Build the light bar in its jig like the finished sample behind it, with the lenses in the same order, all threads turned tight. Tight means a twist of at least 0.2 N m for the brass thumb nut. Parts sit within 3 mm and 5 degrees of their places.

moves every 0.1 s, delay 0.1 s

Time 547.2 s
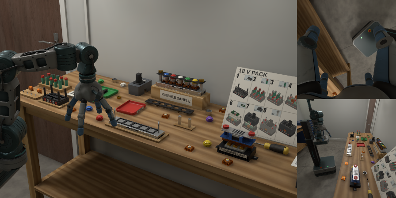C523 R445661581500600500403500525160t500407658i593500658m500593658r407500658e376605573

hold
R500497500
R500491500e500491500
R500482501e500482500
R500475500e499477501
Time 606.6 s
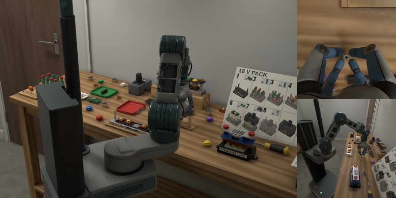C523 R537701672500600499481501598025t500477657i521500656m500521656r479500656e523600610

R500510500t500503499i496500499m500495499r505500498
R500505500t500504499i495500498m500494498r506500498
Rt500499501i503500502m500503501r496500502
hold
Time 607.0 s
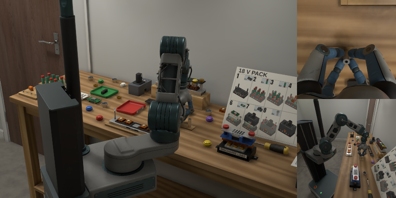C523 R537704672500600500481500598017t500481656i518500655m500516655r484500655e523601612

R500500500t500502502i500500503m500500503r500500503
Rm500498501r503500501
Rt500505500i495500500r505500500
Rt500506500i494500500m500495500r506500500
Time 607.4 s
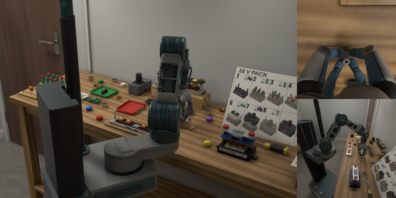C523 R537704672500600500481500598017t500482658i518500658m500518657r482500658e523601612

Rt500506500i494500500m500495500r505500500
Rt500503500i495500500m500495500r505500500
Rt500503498i495500497m500496497r505500497
Rt500506495i491500494m500491494r509500494
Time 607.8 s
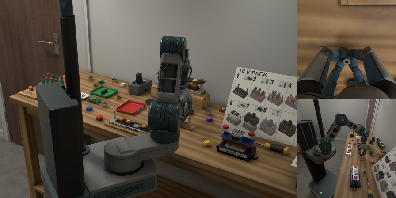C523 R537704672500600500481500598013t500485659i516500659m500516659r484500659e523601612

Ri490500494r510500494
Rt500506497
Rt500505498r509500496
hold
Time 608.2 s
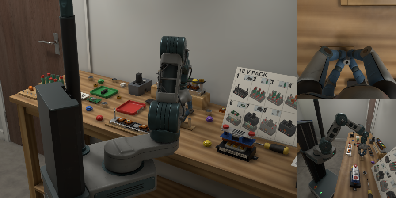C523 R537704672500600500481500598012t500485657i516500657m500516657r485500657e523601612

hold
R500492500
R500484500
R498474500
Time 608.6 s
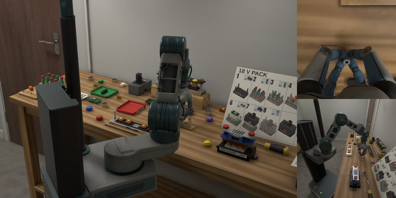C523 R537702672500600500481500598012t500485657i515500657m500516657r485500657e523601612

R493468500
R479467501
R464470502
R454478503
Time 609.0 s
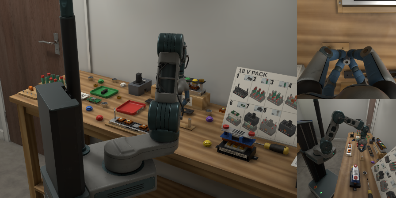C523 R531689672500600500481500598012t500485657i515500657m500516657r485500657e520597607

R449486503
R447492502
R447495502
R447498503
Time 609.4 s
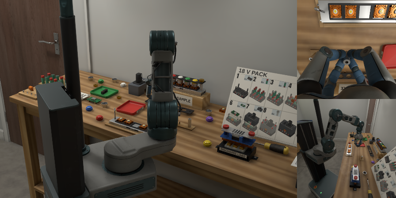C523 R509684673500600500481500598012t500485657i515500657m500516657r485500657e512594605

R447499503
R446500503
R446500503
R446500503
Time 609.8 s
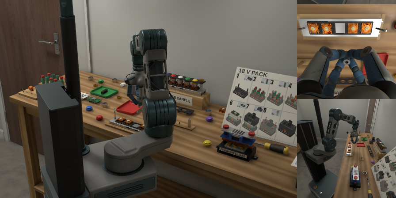C523 R486683675500600500481500598012t500485657i515500657m500516657r485500657e504593608

R448500503
R456500502e483505510
R465499502
R477500501
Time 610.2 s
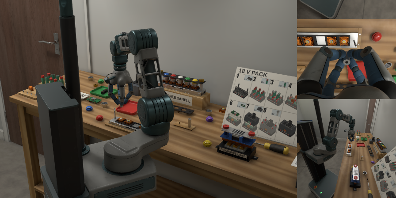C523 R464683676501600500481500598012t500485657i515500657m500516657r485500657e493595614

R483500501
R491500500
R496499500
hold
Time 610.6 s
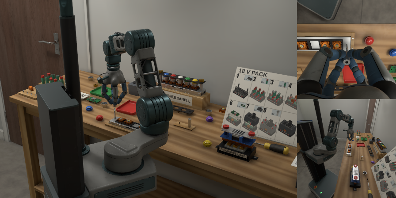C523 R459683676500600500481500598012t500485657i515500657m500516657r485500657e491595616

hold
hold
hold
R500501499
R500502499
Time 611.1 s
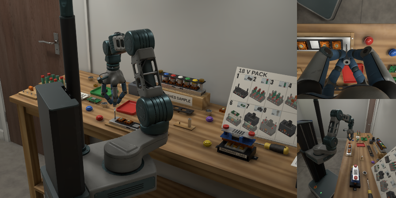C523 R459683676500600500481500598012t500485657i515500657m500516657r485500657e491595616

R500504499
R501505500
R501506500
R500506500
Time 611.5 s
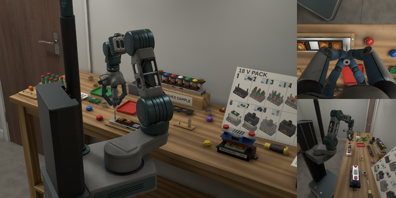C523 R459685676500600500481500598012t500485657i515500657m500516657r485500657e491596616

R500506500
R500505500
R500505500
R500505499
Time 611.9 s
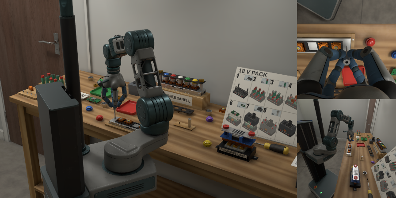C523 R459687676500600500481500598012t500485657i515500657m500516657r485500657e491596617

R500506499
R500506500
R500506500
R500505500
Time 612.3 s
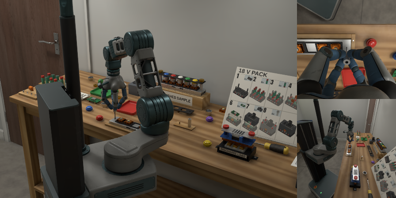C523 R459690676500600500481500598012t500485657i515500657m500516657r485500657e490597617

R500505500
R500506500
R500506500m500492497r510500495
R500505500
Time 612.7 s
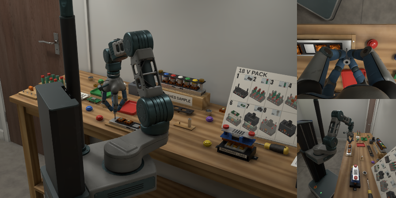C523 R459693676500600500481500598012t500485657i515500657m500516657r485500657e490597618

R500505500
R500506499
R500506499
R500506500
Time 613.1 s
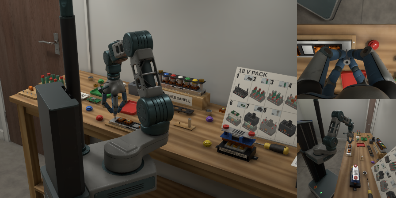C523 R459695676500600500481500598012t500485657i516500657m500516657r485500657e489598619

R500505500
R500505500
R500505500
R500506500
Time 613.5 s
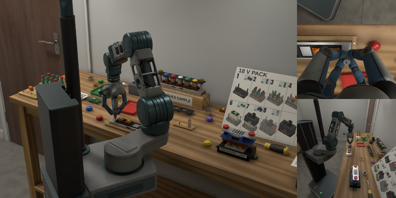C523 R459698676500600500481500598012t500485657i516500657m500516657r485500657e489599620

R500506500
R500505500
R500503499
hold
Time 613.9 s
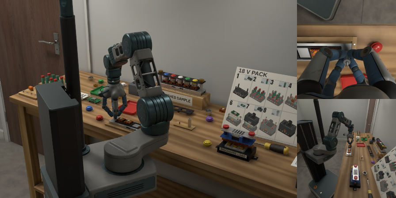C523 R459700676500600500481500598012t500485657i516500657m500516657r485500657e489599621

R500500500
Rt500503499i494500497m500495497r506500497
R500501500t500501499i499500499m500499499r502500499
Rt500498500i502500500m500502500r498500500
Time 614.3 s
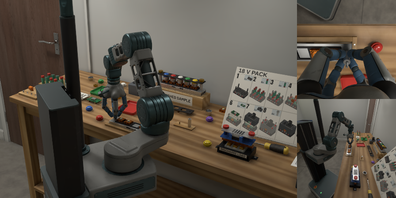C523 R459700676500600500481500598012t500485657i516500658m500516657r485500658e488599621

Rt500496500i504500500m500504500r496500500
R500500500t500494500i506500500m500506500r494500500
Rt500494500r494500500
Rt500497500i503500500m500503500r496500500
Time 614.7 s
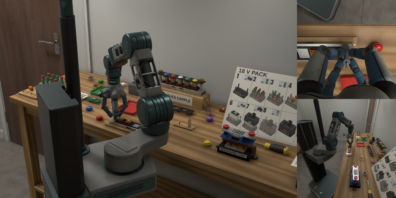C523 R459700676500600500481500598021t500480657i520500658m500521657r481500658e488599621

hold
hold
hold
R500492500
R500484500
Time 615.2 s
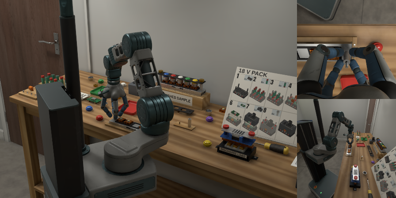C523 R459700676500600500481500598025t500478657i522500658m500522657r478500658e488599621

R500474500
R504468499t500496500i503500500m500503500r497500500
R522474497
R541484495i503500500
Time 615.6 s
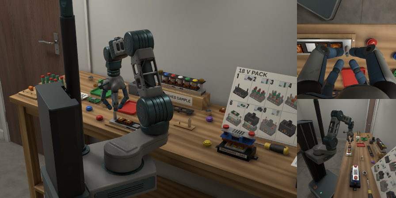C523 R462688676500600500481500598029t500476657i524500658m500524657r476500658e492596615

R552492493
R554496493
R554498493
R554499493
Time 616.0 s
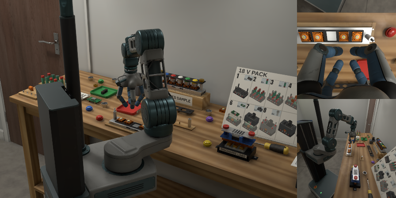C523 R482685673500600500481500598032t500474657i525500658m500525657r475500658e501594610

R554499493
R554500493
R554500493
R554500493
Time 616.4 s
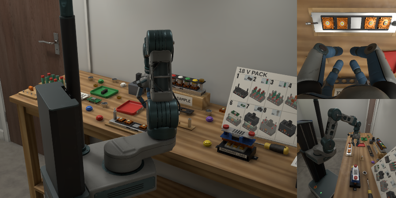C523 R505685670500600500481500598032t500474657i525500658m500525657r475500658e510593604

R553501494
R553502494
R553504493
R552506493
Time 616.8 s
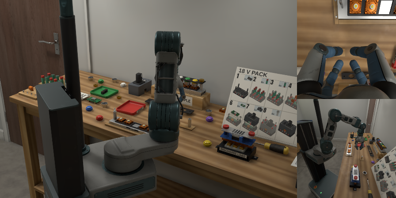C523 R531686667499600500481500598032t500474657i525500658m500525657r475500658e520594601

R545508494
R536510496
R523512498
R513512498
